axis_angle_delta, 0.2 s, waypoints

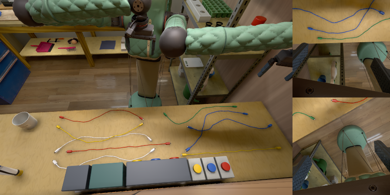R 539 70 1506, 0 0 -100, 0 -100 0, 110. L 546 712 1470, 0 0 -100, 0 -100 0, 110. Base. Camera 1090 200 1909, -56 -10 -82, -19 98 2

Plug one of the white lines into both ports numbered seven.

right position: 0.2 0.0 0.0
left position: 0.1 0.0 -0.1
base: 4.9 1.3 3.9
